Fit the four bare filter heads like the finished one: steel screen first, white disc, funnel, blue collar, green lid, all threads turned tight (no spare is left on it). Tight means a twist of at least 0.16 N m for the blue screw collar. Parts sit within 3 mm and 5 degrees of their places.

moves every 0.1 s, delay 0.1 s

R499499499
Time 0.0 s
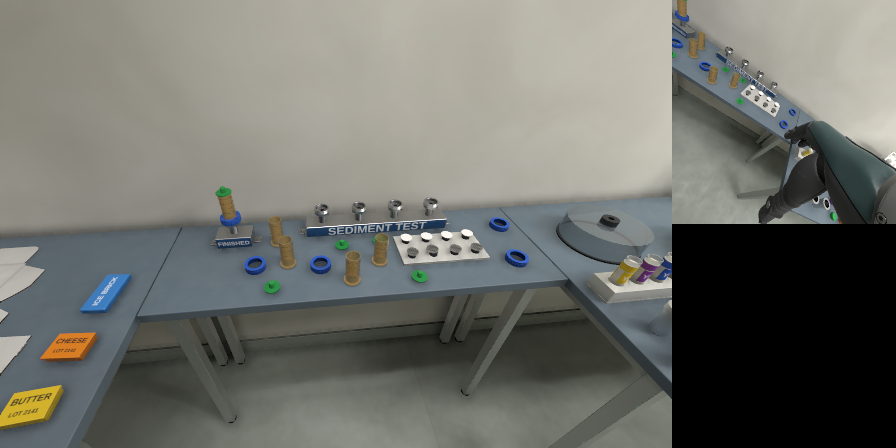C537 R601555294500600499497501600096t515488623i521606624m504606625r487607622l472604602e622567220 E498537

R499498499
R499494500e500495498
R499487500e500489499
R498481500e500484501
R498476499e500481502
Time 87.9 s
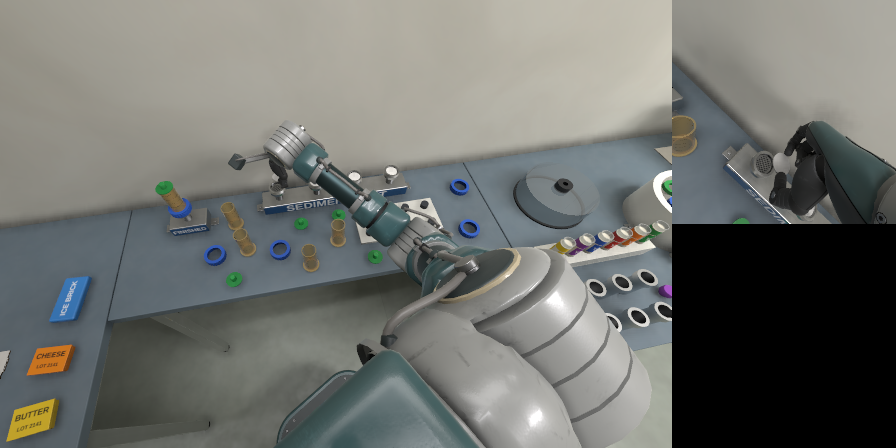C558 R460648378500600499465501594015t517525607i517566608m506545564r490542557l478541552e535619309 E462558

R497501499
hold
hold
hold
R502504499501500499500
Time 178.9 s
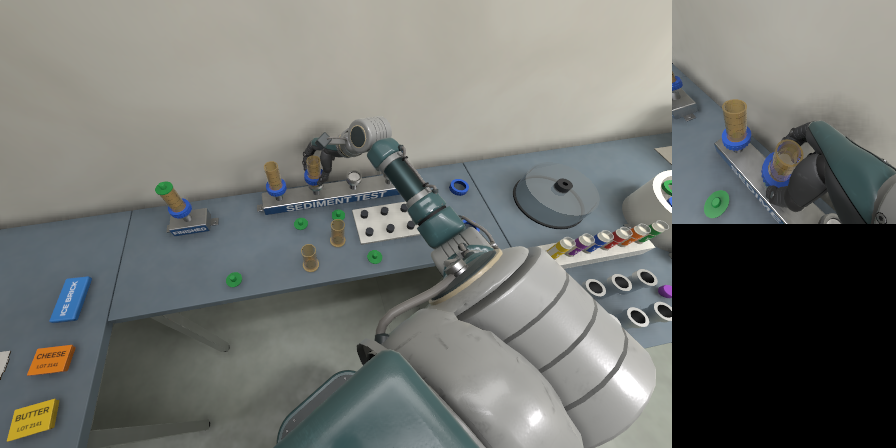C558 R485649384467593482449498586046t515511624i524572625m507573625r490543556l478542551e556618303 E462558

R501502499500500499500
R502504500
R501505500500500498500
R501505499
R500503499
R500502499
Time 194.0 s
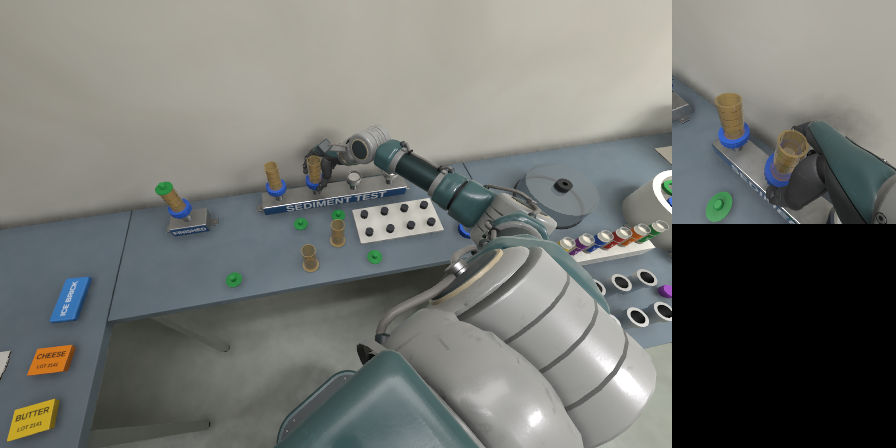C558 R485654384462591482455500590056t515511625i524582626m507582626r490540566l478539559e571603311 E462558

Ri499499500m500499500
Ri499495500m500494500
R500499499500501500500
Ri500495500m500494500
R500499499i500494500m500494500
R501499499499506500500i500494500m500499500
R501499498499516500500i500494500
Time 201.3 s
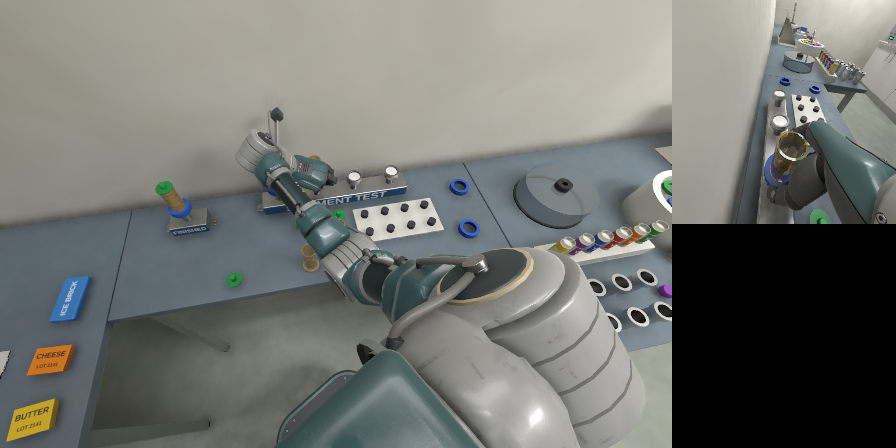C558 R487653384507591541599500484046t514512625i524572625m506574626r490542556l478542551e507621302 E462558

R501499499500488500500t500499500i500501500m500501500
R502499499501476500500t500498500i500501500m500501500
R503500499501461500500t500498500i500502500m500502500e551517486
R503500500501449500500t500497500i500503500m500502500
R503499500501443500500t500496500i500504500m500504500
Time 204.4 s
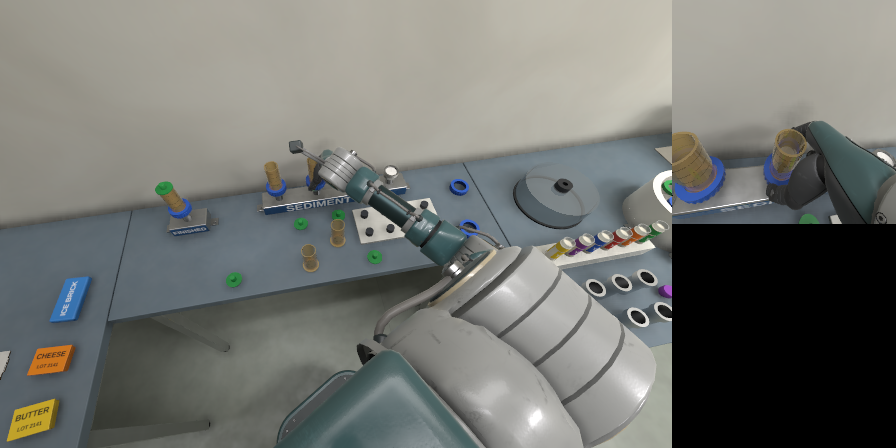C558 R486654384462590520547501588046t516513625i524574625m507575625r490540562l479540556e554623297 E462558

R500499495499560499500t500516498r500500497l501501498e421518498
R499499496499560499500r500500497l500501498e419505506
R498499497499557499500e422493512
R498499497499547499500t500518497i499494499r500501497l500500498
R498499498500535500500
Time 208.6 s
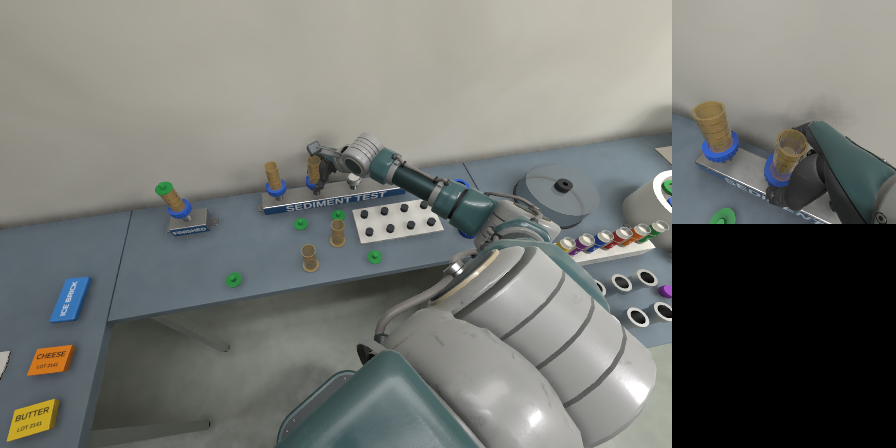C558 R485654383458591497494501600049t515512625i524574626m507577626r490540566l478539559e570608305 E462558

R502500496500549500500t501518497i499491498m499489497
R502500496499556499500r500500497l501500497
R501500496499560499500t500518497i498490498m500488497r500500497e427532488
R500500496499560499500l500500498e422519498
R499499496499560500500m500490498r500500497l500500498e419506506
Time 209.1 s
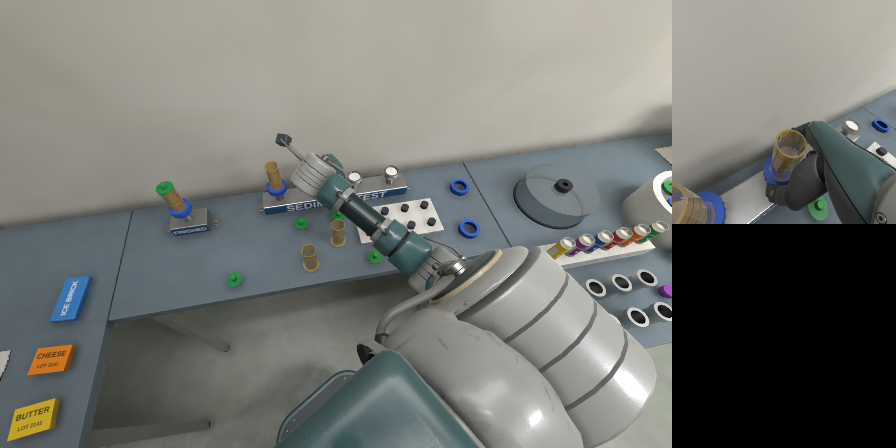C558 R487654384474591534580501560046t516512624i524572625m506574625r490540561l479539555e539626297 E462558

R498499496499557500500t499519498i499492499m500491498l500501498e422494511
R497499497499547499500r500501497l500501498e436487514
R498499498499535499500
R499499498500522500500t501520497r500501498l500501498
R500499499500513500500
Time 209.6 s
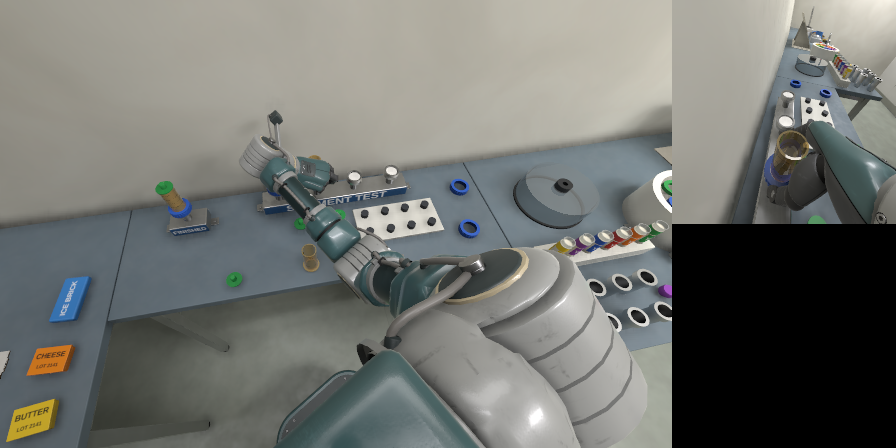C558 R487653383505591542599500489046t514512624i524572625m507574626r490541558l479541552e511622302 E462558

hold
Rr499501499l500501499
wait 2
Rt502514499i499495499m500493498
R500500499500497500500t500504500i500498500m500498500
R501500499501488500500t500499500i500501500m500501500
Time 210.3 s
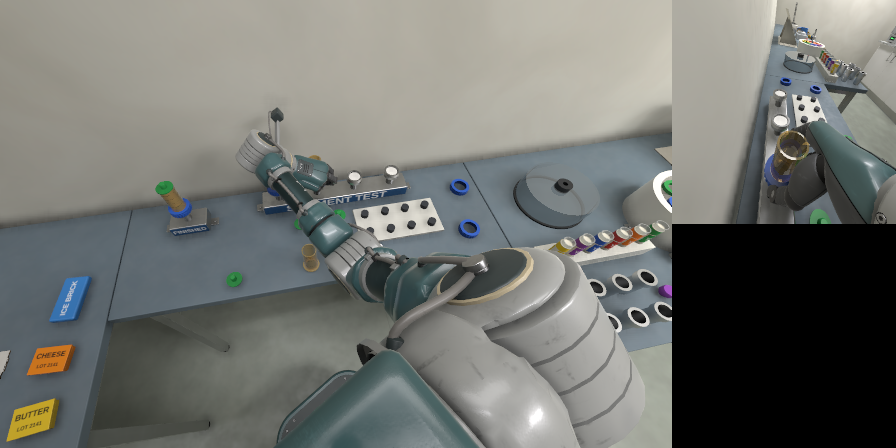C558 R487653384506591542599500484046t514512624i524572625m507575626r490542556l478542551e509621303 E462558

R501500499501476500500t500499500i500501500m500501500
R502500499501461500500t500498500i500502500m500502500e551515488
R503499500501449500500t499498500i500503500m500503500
R503499500501443500500t499496500i500507500m500506500r500500502l500499501
R502498500501441500500t500498500i500507500r500500504l501497503e580492497
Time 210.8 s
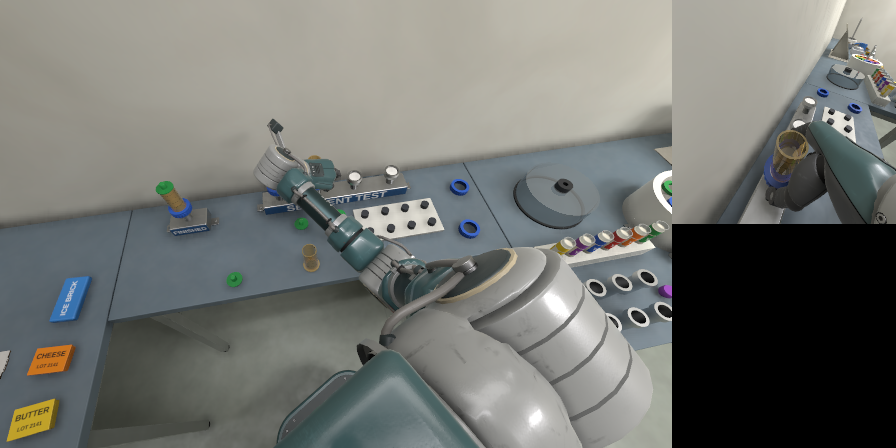C558 R487654384481591538589500546053t514508625i524576626m507578626r490542556l478542551e536627297 E462558

R500498501501441500500t501500500r500499503l500499503
R499498502501442500500t501502500r500499506l501499505e572466514
R498498502501447501500t500504500
R498498502500452501500t500504500r500499505l500500503
R498498502500456501500r500500502l500500502
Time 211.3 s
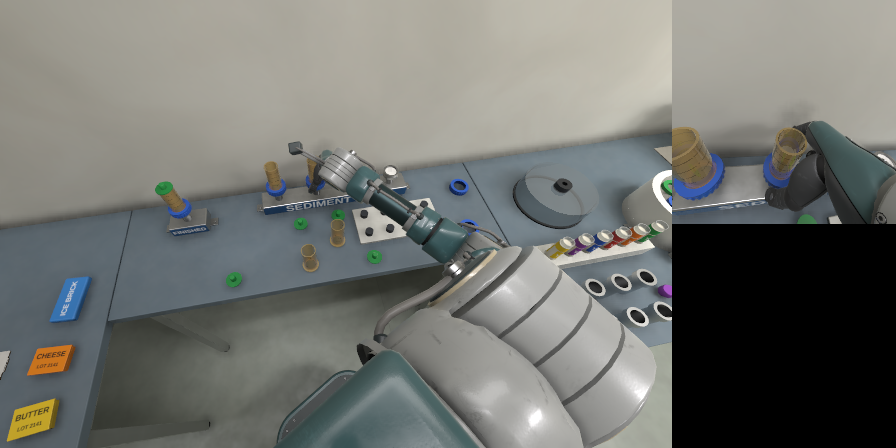C558 R485654383459591504509500600057t515510625i524582626m507582626r490541564l479540557e568611304 E462558

R499497503501462501500r500500502
R500498503501471501500
R499498502500482501500l501500501
R499498500500490501500
Rl500499501
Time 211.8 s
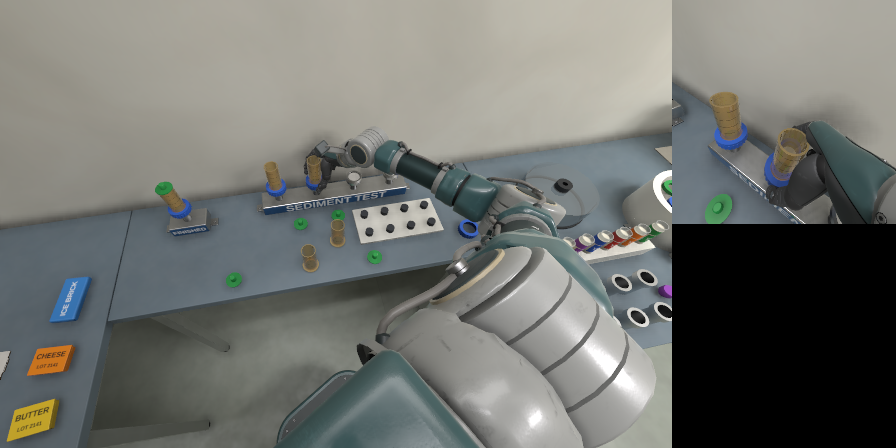C558 R485654383462591482457500590056t515511625i524582626m507582626r490540566l479540559e572599313 E462558

hold
Rt500501500
hold
R500499499t500500499i500495500m500494500l501500500
R500499499500501500500t500499500
Rt500499500i500495500m500494500
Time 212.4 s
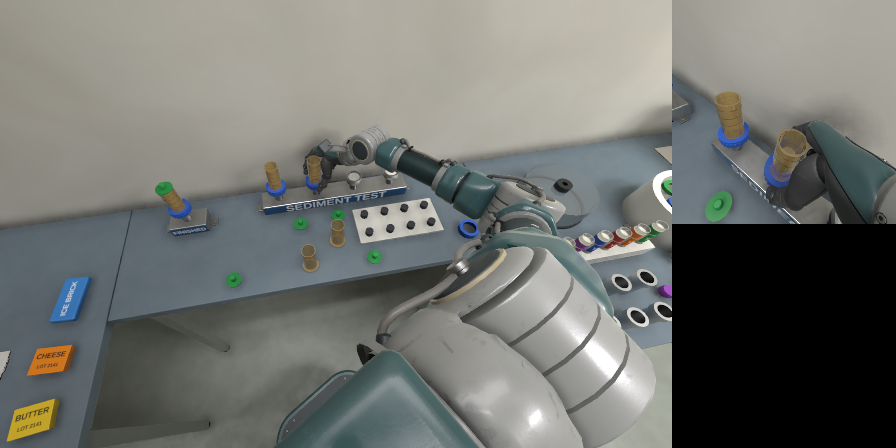C558 R485654384462591481456500590052t515510624i524578626m507578626r490540566l479539560e572598313 E462558

Rt500500501i500494500m500494500
R500499498500505500500t500501500i500494500m500494500
R501499497500514500500i500494500m500499499
R501500496500524499500t500503500i499498500m500497499
R502500495499533499500t501510500i499496499m499494498r500500498l500500498
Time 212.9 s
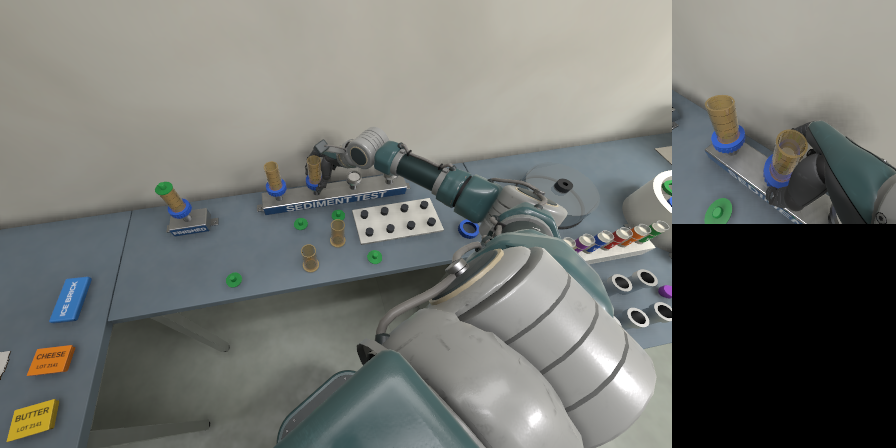C558 R485654384459591489473500596049t515510624i524573626m507576626r490540566l479539560e573601310 E462558

R502500495499538500500t501516499i499492498m499490498r500500497
R502500496500543500500t501517498i499489498m499489497r500500497l501500497
R502500496500551500500i499489498m500488497r500500497
R502500495500558500500r500500497l501501497e436541481
R501500495499560499500i498491498r500500497e425530491
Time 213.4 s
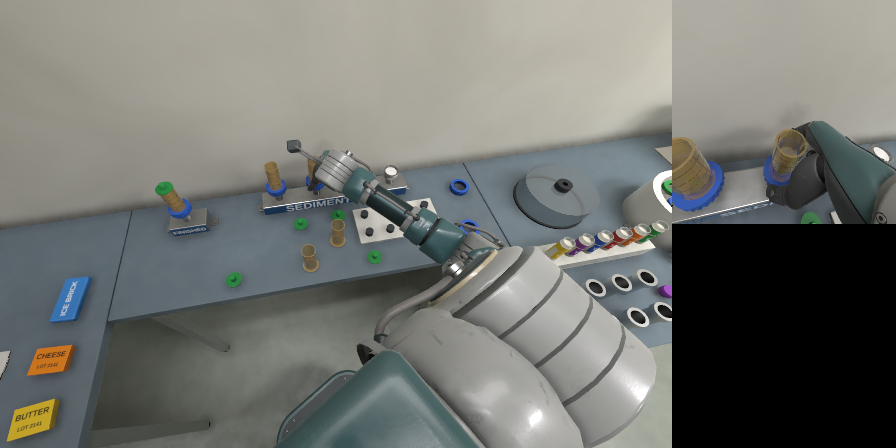C558 R486654384463590522553500585046t515512625i525572626m507574626r490540562l479539556e554622299 E462558

R499499495499560499500m499490497r500500497l500500498e419518500
R498499496499560500500m499491497r500501497l500500498e416505507
R497499496499555500500e424493511
R497499497499545499500e439486514
R497499498499532499500t501519498i499493499m500492498r500501498l500501498
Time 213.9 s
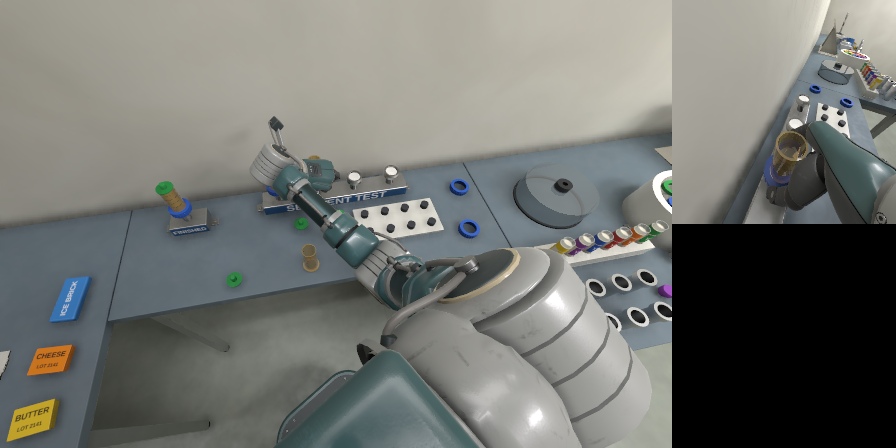C558 R487654384499591543600500503046t514511625i524571625m506573625r490541558l479540553e517623302 E462558

R498499499499519500500
R499499499500510500500
Rt501517498i499492498m500490497r500501499l500501499
hold
hold
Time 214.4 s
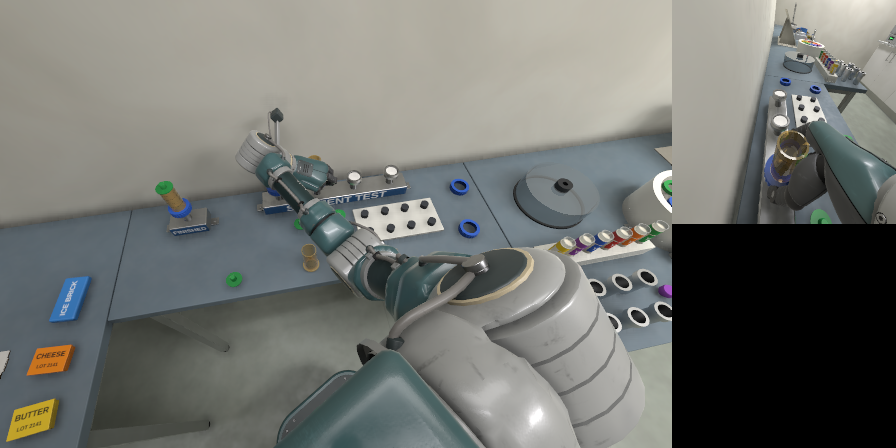C558 R487653384507591542599500484046t514512625i524571625m506574626r490542556l478542551e510620304 E462558

Rt501510499i500496499m500495499
R500499499500497500500t500501500i500499500m500499500
R501499499500488500500t500499500i500501500m500501500
R502500499500476500500t500498500i500501500m500501500
R503500499501461500500t500498500i500502500m500502500
R503499499501449500500t500498500i500503500m500503500e570511488
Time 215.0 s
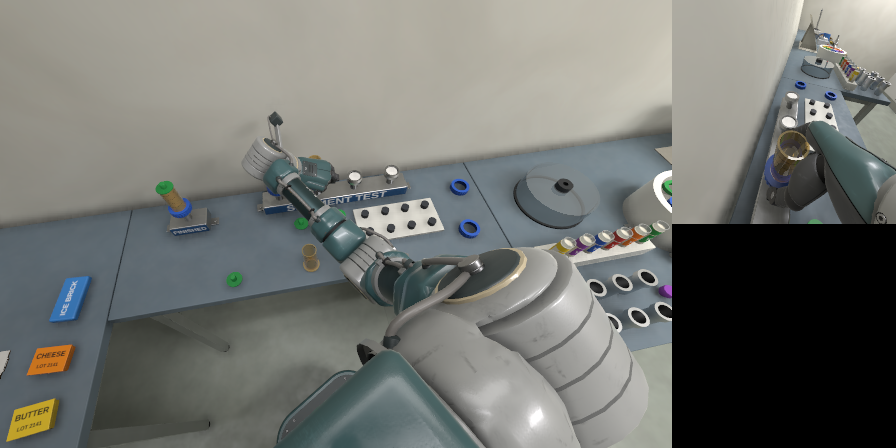C558 R487654384493591541599500517051t514509625i524574626m506576626r490542556l478542551e522625300 E462558

R503499500501443500500t500497500i500508500m500507500r500499502l500499503
R502499501501441500500t501498500m500505500r500498506
R500499502501441500500t501500500l501498506e578478505
R499498502501442501500t501502500
R498499502500447501500t500504500r500500502l500500503
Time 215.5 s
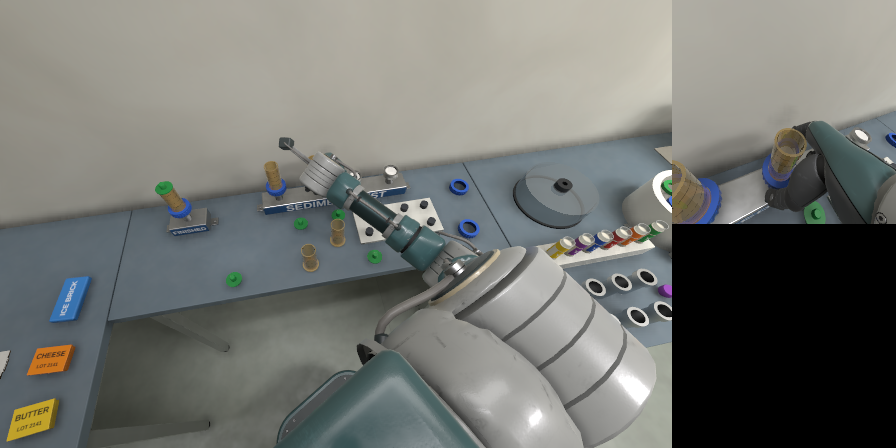C558 R486654384461591515535500594059t515508625i524581626m506582626r490540562l479539556e560618300 E462558

R498498502500452501500t500504500r500500502l500500502
R498498502500457501500r500500502l500500502
R499498502501462501500r500500502
R500498503501471501500r500500502
R500497502501482501500
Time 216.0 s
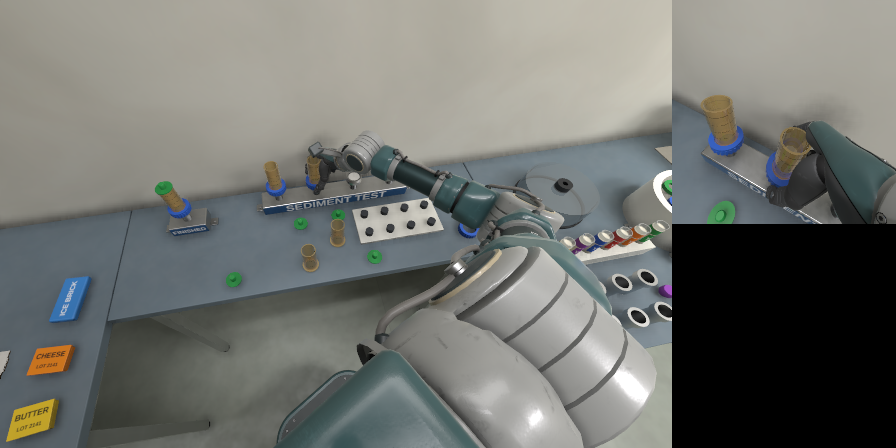C558 R485654383461591484463500593056t515511625i524581626m506582626r490540565l478539559e573599312 E462558

R500497501500490501500e499491508
hold
hold
hold
R500499499500501500500t501500500i500495500m500494500l500500501
Rt500499500
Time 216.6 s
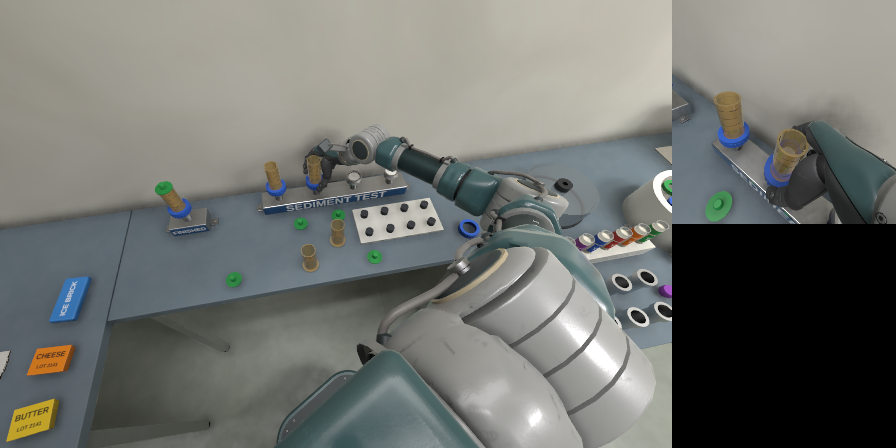C558 R485654384462591481455500590055t515511625i524580626m506581626r490540566l478539559e573597314 E462558

R500499499500501500500i500495500m500494500
R500499498500502500500i500494500m500494500
R500500497500510500500i500494500m500494500
R501500497500520500500i500494500m500499499
R502500495500530500500t500505499i499498499m500497498
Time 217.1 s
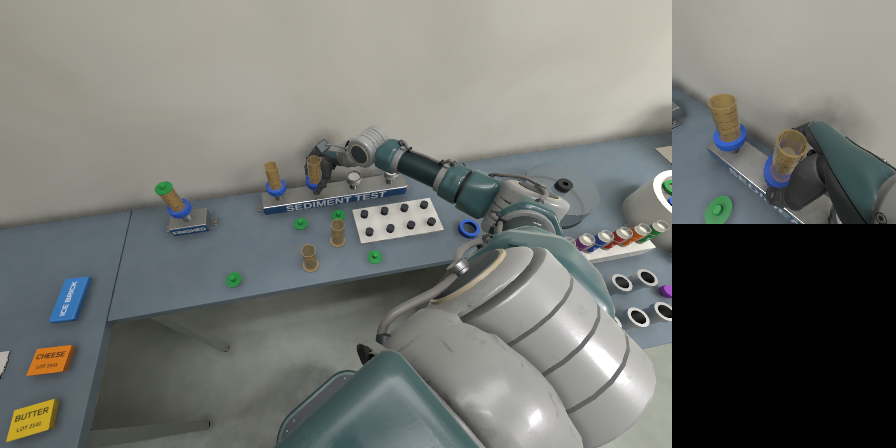C558 R485654384460591487469500595049t515509625i524573626m506575626r490540566l478539560e574599312 E462558

R502500495500536500500t501512499i499496499m500493498r500500498l501500498
R502500496500541500500t501517498i499492498m500490497r500500497
R502500496499548500500t501516498i499490498m499488497l501500497
R502500495499556500500r500500497
R501499495499560499500m499489497r500500497l501500498e429536487
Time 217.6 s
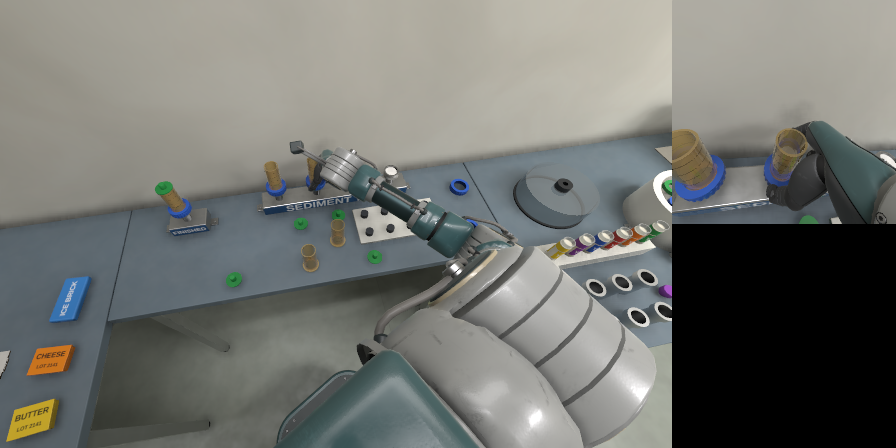C558 R486654384461590519545500589046t516512624i524572625m506575626r490540563l479539557e558619300 E462558

R500499495499560499500m500490497l500500498e422523497
R499499496499560499500t499517498r500500497l500500498e418510504
R498499496499558500500e419498509
R497499497499549500500i499494499m500492498r500501497l500501498e432489512
R498499498499537499500
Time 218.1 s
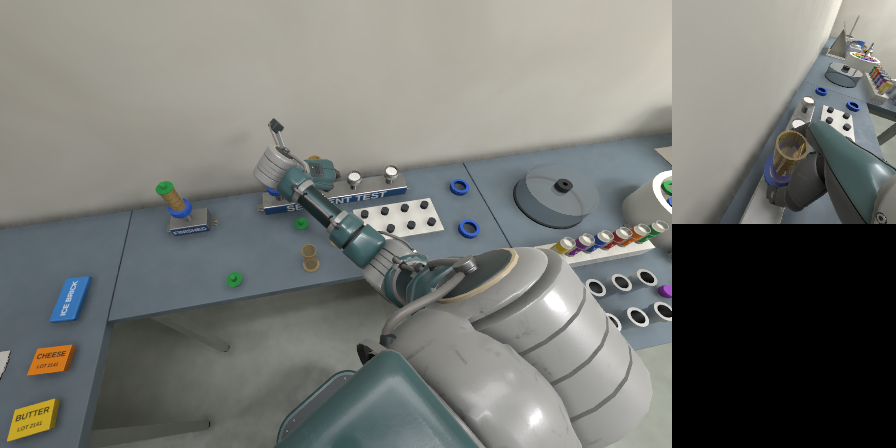C558 R487654384496590542600501508046t513511624i524571625m507574625r491540559l479540554e520624302 E462558

R499499498499524499500t503518498r499501498l500501498
R499499498500514500500
R500499498500506500500
Rt506517499m499490497r500501499l500501499
hold
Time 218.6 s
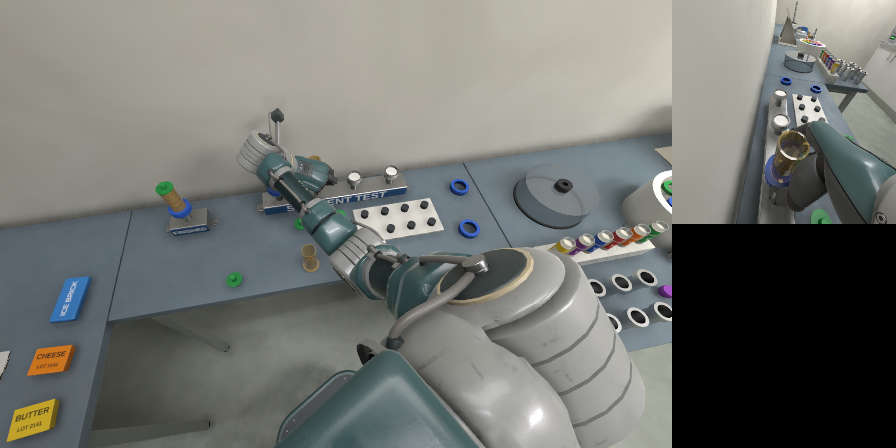C558 R487654384506591542599500484046t512512624i524571625m507575626r490541557l478541552e510620304 E462558

hold
Rt503509499i499496499m499495498
R500499499500498500500t499500500i500499500m501500500r500499500l500499500
R501500499501489500500t500499500i500501500m500501500
R502500499501477500500t500498500i500502500m500502500
